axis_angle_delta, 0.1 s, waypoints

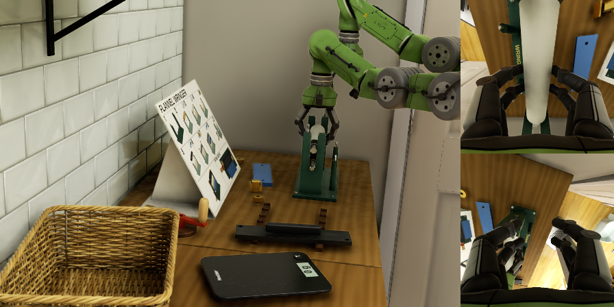R 667 -194 1140, 0 0 -100, -69 -72 0, 47, tips 18 -31 146, 18 32 146, -18 32 146, -18 -31 146. L 642 -18 1035, 0 0 -100, 87 49 0, 39, tips 18 28 146, 18 -28 146, -18 -28 146, -18 28 146. Base. Camera -243 1455 1442, 61 -75 -26, -77 -64 5

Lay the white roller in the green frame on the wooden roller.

right position: 0.0 0.0 0.0; rotation: -0.02 -1.00 -0.07 0.5; gripper: 4.1; thumb: 0.0 0.1 0.0; index: 0.0 -0.1 0.0; middle: 0.0 -0.1 0.0; ring: 0.0 0.1 0.0
left position: 0.0 0.0 0.0; rotation: 0.56 0.78 0.28 0.1; gripper: 4.0; thumb: 0.0 0.1 0.0; index: 0.0 0.0 0.0; middle: 0.0 0.0 0.0; ring: 0.0 0.0 0.0
base: 0.0 0.0 0.0
